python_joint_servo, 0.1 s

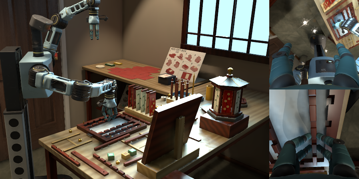R joints 81 39 -93 99 82 -82 -61, 466 -136 27, -1 1 -100, -54 84 1, 9, tips 18 -13 130, 19 12 129, -19 13 130, -19 -12 129. L joints 164 10 -135 62 -20 112 -54, 395 114 504, 0 0 -100, 0 -100 0, 112, tips 19 66 131, 19 -66 131, -19 -66 131, -19 66 131. Torso joints 663. Base. Camera 303 -1849 765, 17 94 -30, 98 -18 2
right.servo_j([1.412, 0.682, -1.630, 1.736, 1.435, -1.437, -1.070])
right.gripper.move(0.009)
right.move_thumb(0.018, -0.013, 0.130)
right.move_index(0.019, 0.012, 0.129)
right.move_middle(-0.019, 0.013, 0.130)
right.move_ring(-0.019, -0.012, 0.129)
left.servo_j([2.857, 0.178, -2.348, 1.090, -0.352, 1.951, -0.951])
left.gripper.move(0.112)
left.move_thumb(0.019, 0.066, 0.131)
left.move_index(0.019, -0.066, 0.131)
left.move_middle(-0.019, -0.066, 0.131)
left.move_ring(-0.019, 0.066, 0.131)
torso.move(0.663)
base.move(0.000, 0.000, 0.000)

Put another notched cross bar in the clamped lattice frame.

right.servo_j([1.410, 0.672, -1.638, 1.738, 1.418, -1.438, -1.056])
right.gripper.move(0.007)
right.move_thumb(0.018, -0.014, 0.130)
right.move_index(0.019, 0.013, 0.129)
right.move_middle(-0.019, 0.014, 0.130)
right.move_ring(-0.019, -0.013, 0.129)
